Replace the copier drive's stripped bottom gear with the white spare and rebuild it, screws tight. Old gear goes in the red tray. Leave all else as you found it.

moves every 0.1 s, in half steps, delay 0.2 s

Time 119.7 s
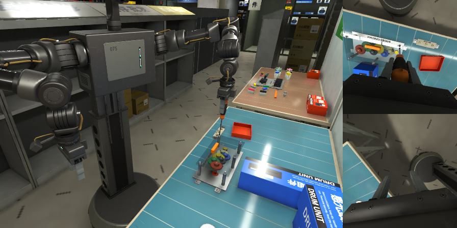C527 R422620380500600500430500571055e368529368 L563608478499600500542500591033e573517534

L500504500500372500500e502508503
L500504500501374502500
L500504500498374501500e501498504
L500504500498372501500e498494501
L500504500500372500500
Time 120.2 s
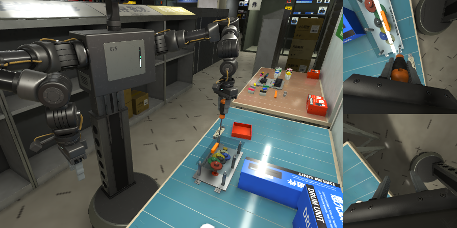C527 R422620380500600500430500571055e368529368 L563608478500600500442500582033e573518535

L500504500500372500500
L500504500500398500500e503510500
L501504502498442501500
hold
hold
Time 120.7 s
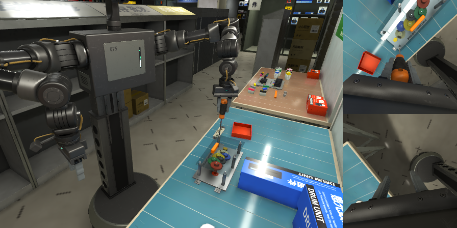C527 R422620380500600500430500571055e368529368 L563607478501600499400501502033e573518535

L500504500501498502500
hold
hold
L500498500
L498494501500506500500e497484502
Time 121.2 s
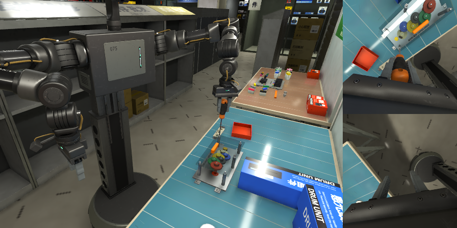C527 R422620380500600500430500571055e368529368 L563607478500600499401500487033e573518535

L498492501500546500500e494480499
L498494501500590500500e494480499
L498498501500618500500
L500498500500622500500
L501500502500626500500e495484496
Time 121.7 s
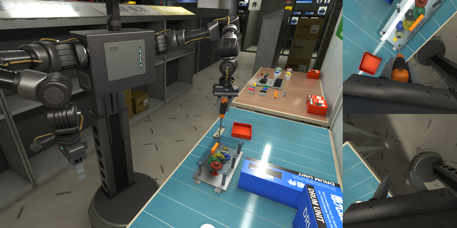C527 R422620380500600500430500571055e368529368 L563607478500600499401500515033e572515535

L503500500500624500500
L501498502500626500500
L500498500500624500500e494484495
L500498500500624500500
L500500500500624500500
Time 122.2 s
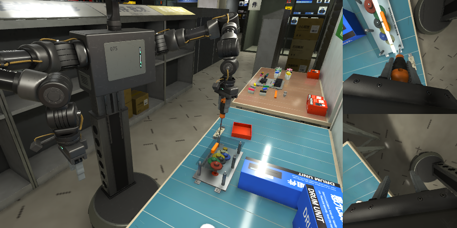C527 R422620380500600500430500571055e368529368 L563607478499600500463500593033e571512534

L500500500500626500500
L500500500500626500500e503508500
L500498500500624500500
L501500502498626501500
L503498500500624500500
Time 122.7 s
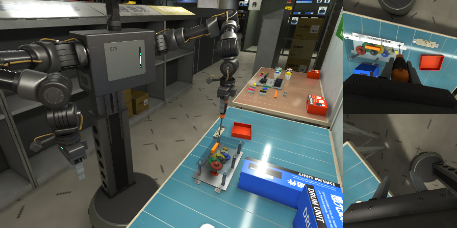C527 R422620380500600500430500571055e368529368 L563607478499600501561500579033e570510532

L500500500500626500500e503504500
L499498498500626500500
L500500500500624500500
L500500500500626500500
L500500500500626500500e501504502
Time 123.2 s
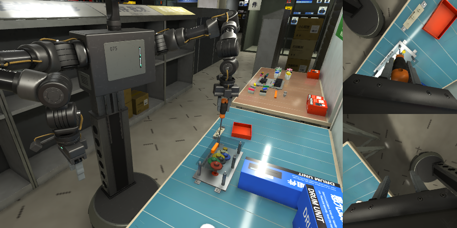C527 R422620380500600500430500571055e368529368 L563607478500600501599500486033e570511532

L497498500500626500500
L498500501500618500500
L500504500500594500500
L500510500501556502500
L500510500500488500500
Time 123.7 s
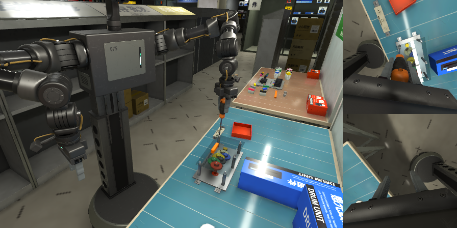C527 R422620380500600500430500571055e368529368 L563607478501600500539500408033e570510532

L500504500500426500500
L501504502500388500500e505512504
L501504502500376500500
L501504502500376500500
L501504502500376500500
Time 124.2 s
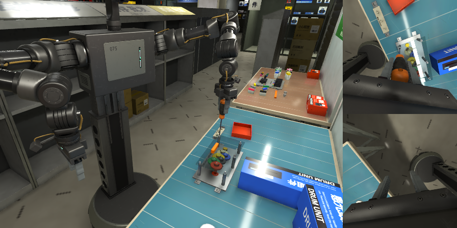C527 R422620380500600500430500571055e368529368 L563607478501600501553500415033e570512532

L501504502500376500500e505510506
L501504502500374500500e501504502
L500504503500374500500
L498504501500376500500
L498504501500376500500
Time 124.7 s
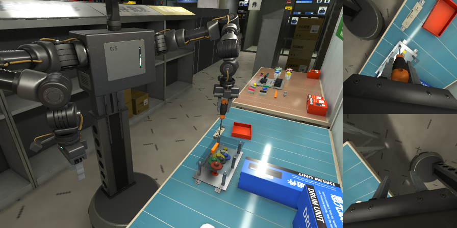C527 R422620380500600500430500571055e368529368 L564607478500600501600500501033e571514533

L500504500500376500500e505514504
L501504502500376500500
L501504502500374500500e500496503
L500504500500376500500e498494501
L498504501501376502500
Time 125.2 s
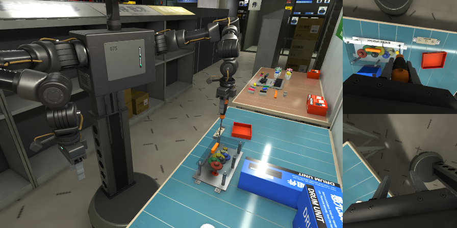C527 R422620380500600500430500571055e368529368 L563607478499600500551500586033e573517534

L498504501501376502500
L500504500500376500500e502508503
L500504500500376500500e498492501
L500504500500376500500
L498504501500376500500e501502502
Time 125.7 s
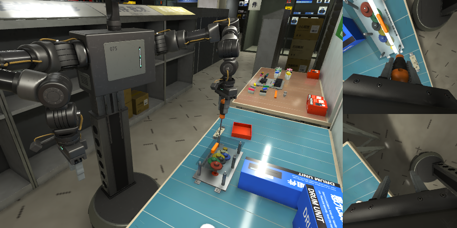C527 R422620380500600500430500571055e368529368 L563607478499600499454500589033e573518535

L500504500501384502500
L500504500500420503500
hold
hold
L498504501500498500500
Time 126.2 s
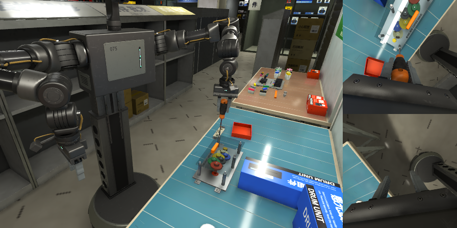C527 R422620380500600500430500571055e368529368 L563607478500600499401500516033e573518535

hold
hold
hold
L501496502e497490500
L501488502e494480499
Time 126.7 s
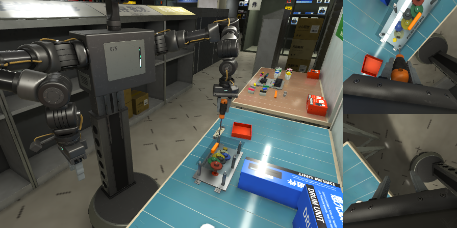C527 R422620380500600500430500571055e368529368 L563607478500600499401500513033e573518535

L500480500e493472500
L497472500e491470502
L498458501e490466503
L500448500
L500452500
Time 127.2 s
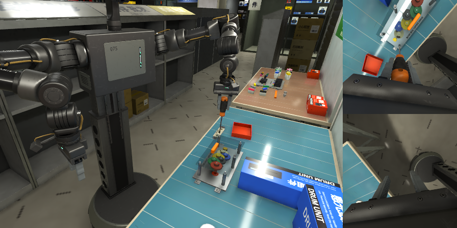C527 R423620380500600500430500571055e368529368 L563604478500600499401500512033e572513535

L500466500
L500482500
hold
hold
hold
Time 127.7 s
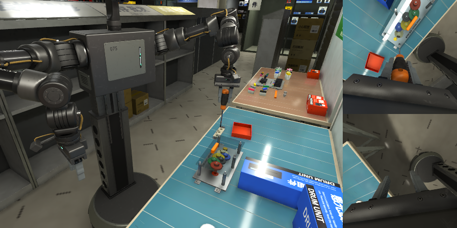C527 R422620380500600500430500571055e368529368 L563595478500600499401500512033e570508537

B500500502
B500500509
B500500519
B500500530
R504498502 L502500503 B500500539
L502500506 B500500549
B500500557
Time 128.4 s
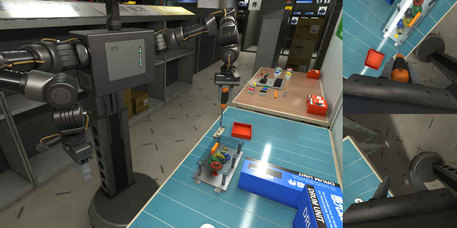C527 R429620380500600500427500568055e375529366 L565595484500600499400500508033e569508543

R501500502500498500500 B500500565
B500500571
R501500502 B500500577
B500500581
L500498503 B500500584
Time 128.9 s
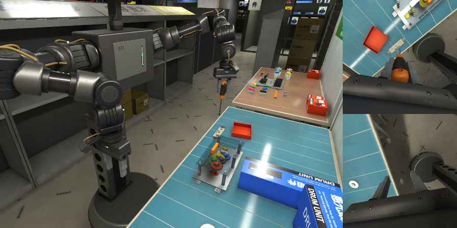C527 R458620384500600500414500551055e408529359 L569595515500600499401500487033e561508573

B500500585
B500500586
B500500585
R500500500 B500500583
B500500579
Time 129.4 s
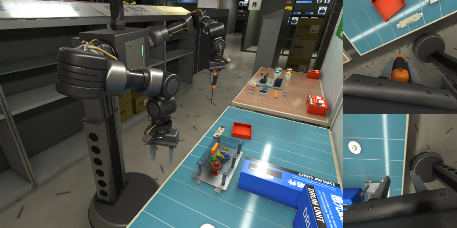C527 R495620400500600500403500523055e455529361 L564595558500600499409500458033e538508611

B500500575
B500500569
B500500562
B500500554
R498500497 L500500497 B500500546
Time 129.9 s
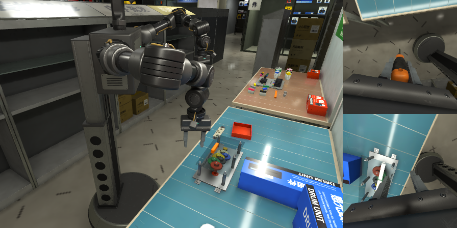C527 R525620425500600500400500496055e497529376 L547595595501600499424500435033e508508639

B500500536
B500500525
L500498497 B500500516
R498500497500502500500 L502498496
hold
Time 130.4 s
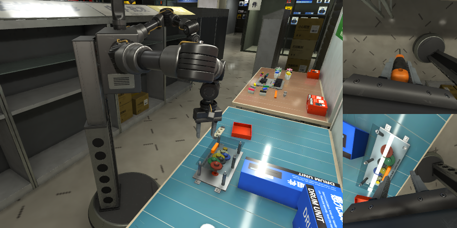C527 R538620441500600500402500481055e517529389 L534595612501600499435500424033e489508650

hold
hold
hold
R498504497500506500469 L489498506500498500500
R494510489500514500500 L475498514
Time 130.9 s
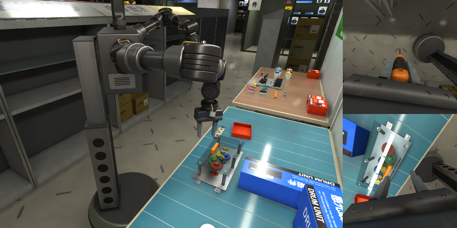C527 R538620442500600500402500480055e519529390 L534595613501600499436500424033e488508651

R490518477500526500500 L453496528500494500500e458482527
R487524470500534500500 L432494539500492500500e439480538
R486528465500540500500 L410490550501488502500e420488553
R485530464500542500500 L399490556501486502500e408506561
R486530465499544498500 L402492556501486502500e406510558
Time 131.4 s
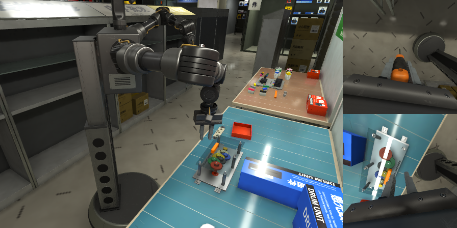C527 R537623438500600500400500495024e516531387 L526594618501600500438500421033e481505656

R486530465500544500500 L416494551500488503500e414514549
R486530465500544500500 L439496536e438514534
R488532464500542500500 L463498520501496502500e462506519
R488536467499538498500 L482498509
R491536472500530500500
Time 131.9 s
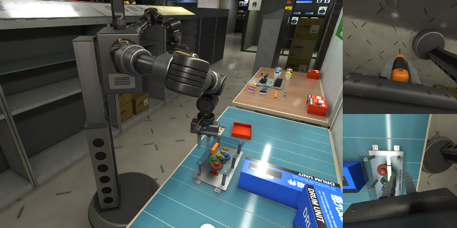C527 R534630430500600500405500531024e509536381 L505593630500600499446499416033e460508668

R493530480500518500500
R496522491
R496514495
hold
hold
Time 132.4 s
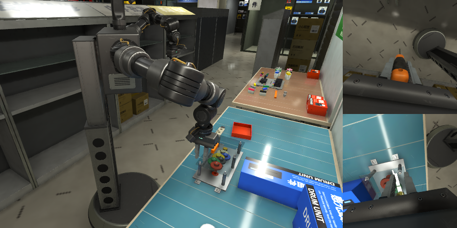C527 R532638424500600500414500551024e505540378 L503593631500600500447500415033e458508669

hold
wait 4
R500504500
R500508500
R498516501500502500500
R498520501
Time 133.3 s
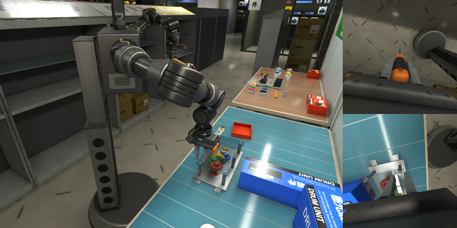C527 R532639424500600500414500550024e505540378 L503593631500600500447500415033e458508669

R500518503
R500510500e497514500
R500504500
hold
hold
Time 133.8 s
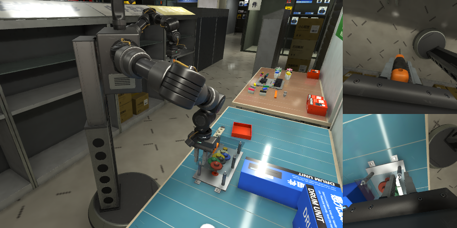C527 R531643424500600500414500551024e506542379 L503593631500600500447500415033e458508669

R500500500500500500476
hold
hold
hold
hold
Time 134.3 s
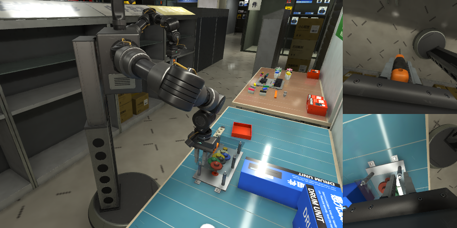C527 R531643424500600500414500551022e506543378 L503593631500600500447500415033e458508669

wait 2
R500496500
R500492500
R500480500
R501470504
R508466521
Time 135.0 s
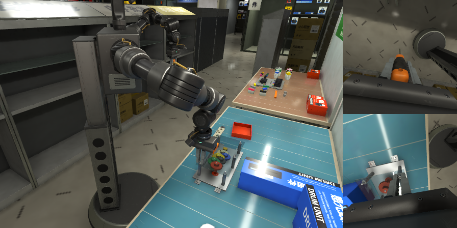C527 R531642424500600500414500551008e506543378 L503593631500600500447500415033e458508669

R517468542
R531478572
R542490596
R548498611e599492588
R551500614e594494599
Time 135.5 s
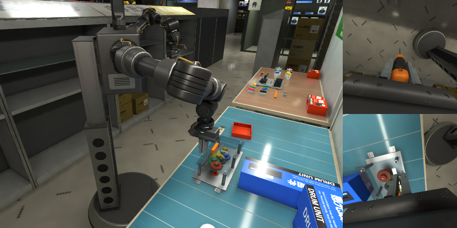C527 R535635433500600500414500551008e511540382 L502592631500600500447500415033e458508669

R551498614e586492605 L500500500
R547500612
R550498613
R550500613
R550500613
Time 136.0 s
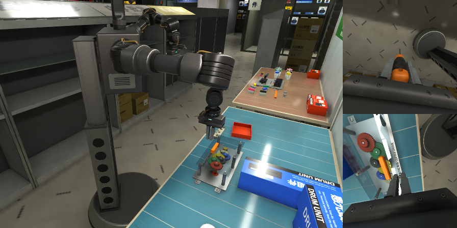C527 R548635461500600499414500551008e533539406 L503593631500600500447500415033e459508669

R548500614
R550500613
R548500611
R546504608e522502613
R544510602
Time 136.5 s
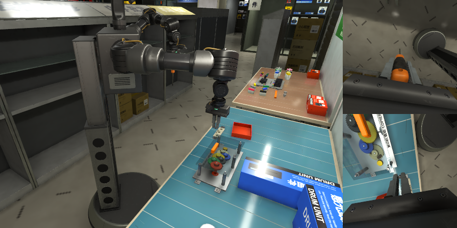C527 R560635488500600499414500551008e545540433 L503593631500600500447500415033e459508669

R534536579
R522564553
R511580522
R504578502
R500556493
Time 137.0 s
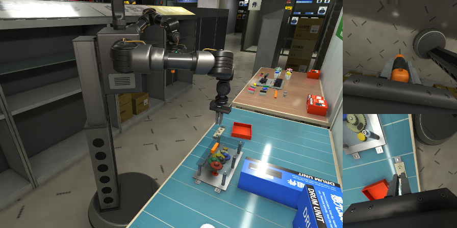C527 R568642508499600499414500551008e548545458 L503593631500600500447500415033e458508669

R495532494
R498510497
hold
R500500500
hold
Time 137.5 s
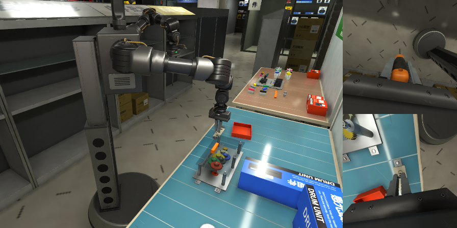C527 R568654508500600500414500551008e548553460 L503593631500600500447500415033e458508669

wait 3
R500504500
R500508500
R501514502
R501516502
R500516503
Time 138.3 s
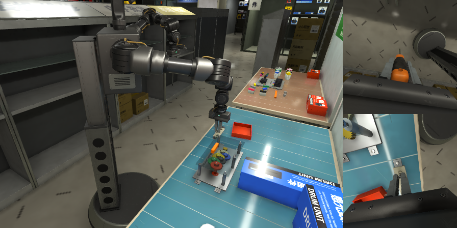C527 R568655508500600500414500551008e548554460 L503593631500600500447500415033e458508669

R498512501
R500508500
R500506497
hold
hold
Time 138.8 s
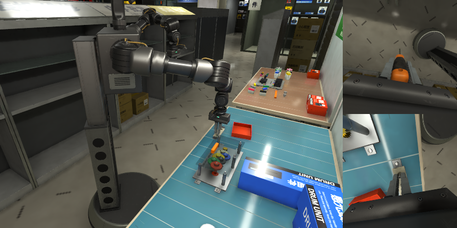C527 R568658508500600500414500551008e547556461 L503593631500600500447500415033e458508669

hold
R500500500
R500502500
R500506500
R500506500500500500516
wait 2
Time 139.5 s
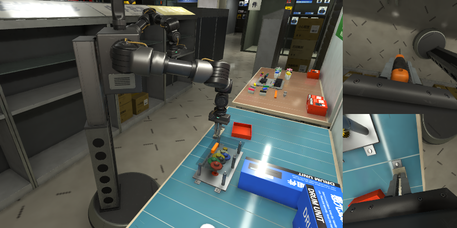C527 R568659508500600500414500551008e547557461 L503593631500600500447500415033e458508669

hold
hold
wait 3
R500492500
R500482500
R500462500
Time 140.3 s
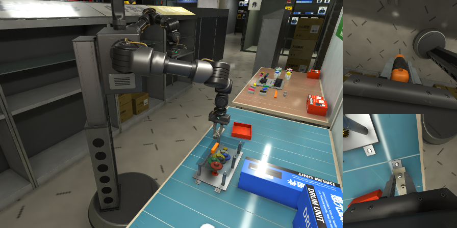C527 R568659508500600500414500551024e547557462 L503593631500600500447500415033e458508669

R499446498
R499430496500498500500
R500426490500496500500
R501432472500490500500
R502448449500482500500
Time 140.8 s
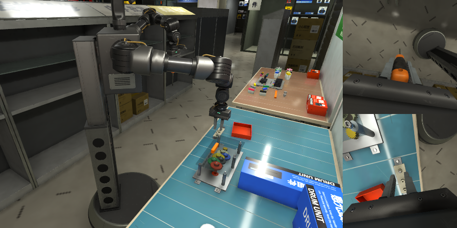C527 R568650508500600500414500551024e548551459 L503593631500600500447500415033e458508669

R503468420500472500500
R506484398501464502500
R507494382501460502500e484474402
R506496378500458500500
R505498376498458501500
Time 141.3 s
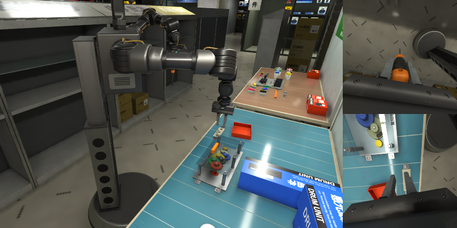C527 R569639497501600500408501538024e547541444 L503593631500600500447500415033e458508669

R504496379498458501500
R506498378500456500500
R506498378500456500500
R506500378500458500500
R508498387500460500500
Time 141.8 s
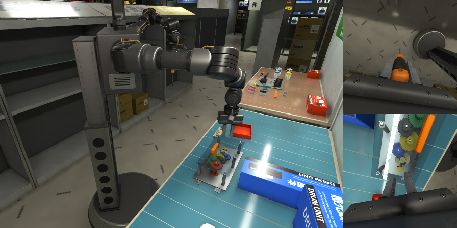C527 R571637465500600500400500500024e541536421 L503593631500600500447500415033e458508669

R505502404500466500500
R505504426497474500500e478492464
R504506455497486500500e488494481
R503508478500494500500e496498495
R501508492500498500500e500500500
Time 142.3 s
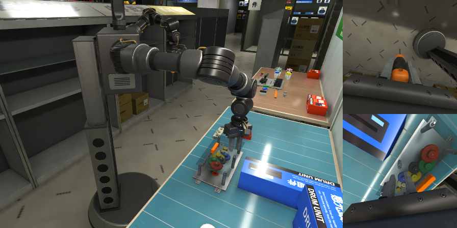C527 R572638441500600501404500471024e533535406 L503593631500600500447500415033e458508669

Re500502500
hold
hold
hold
hold
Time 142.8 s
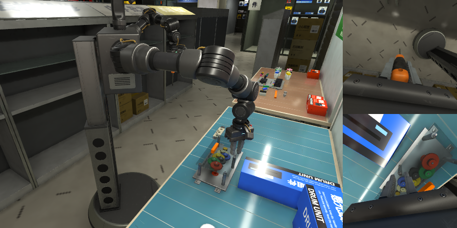C527 R572639436500600500406500467024e532535405 L503593631500600500447500415033e458508669

hold
R499504498
R499508498
R499516498
R498520501
R498516501
R501510502
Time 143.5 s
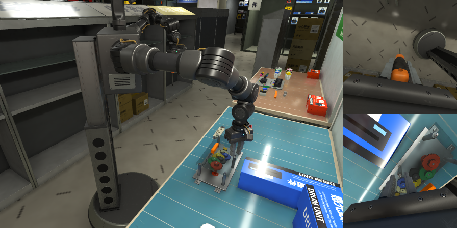C527 R572641436500600500406500467024e532536405 L503593631500600500447500415033e458508669

hold
R500502500
hold
R500500500500500500476
hold
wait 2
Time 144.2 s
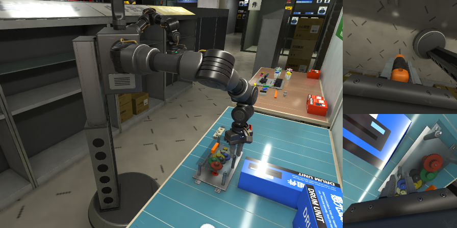C527 R572643436500600500406500467024e533537406 L503593631500600500447500415033e458508669

hold
hold
R499498498
R499494498
R500488500
R498478501
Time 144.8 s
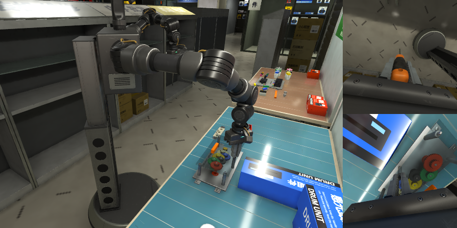C527 R572643436500600500406500467008e533537406 L503593631500600500447500415033e458508669

R498470514500504500500
R501466534500510500500
R502474566500520500500
R501486594500528500500
R501496614500536500500
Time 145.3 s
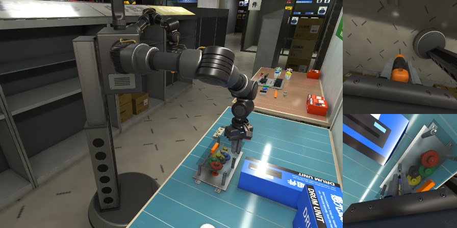C527 R572638439501600500405501470008e533534406 L503593631500600500447500415033e458508669

R503500620500538500500
R502500623501538502500
R501500624501538502500
R501500624500538500500e533508598
R502500623500538500500
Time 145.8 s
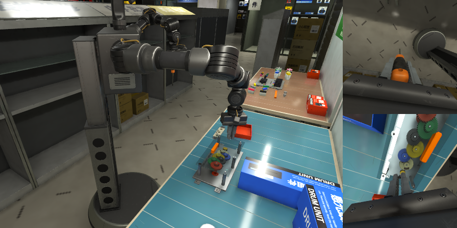C527 R573636462500600500400500494008e541536422 L503593631500600500447500415033e458508669

R502500626502538499500
R502500623502538499500
R502502619500538500500
R502504616500536500500
R501524602500532500500
